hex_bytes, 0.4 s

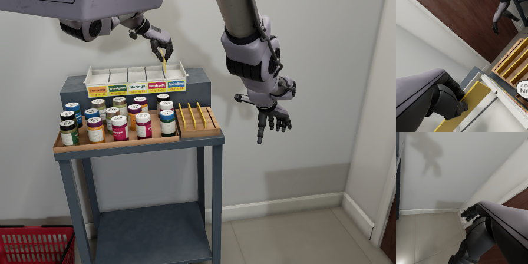R 226 557 1072, 0 100 0, 59 0 81, 96, tips 15 -12 123, 26 105 124, 5 106 125, -16 106 122, -40 102 103. L -144 379 1390, 4 96 29, -99 8 -13, 0, tips 15 -41 124, 21 -53 126, 5 -53 125, -12 -43 56, -28 -40 51. Base. Camera 1365, -1 45 89, 100 2 0

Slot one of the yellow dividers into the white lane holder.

80080080080080080000080080080080080080080080080080080080080080080084D7F98F180E7E881CFFF800800800800800800800800800800800800800800800800800800
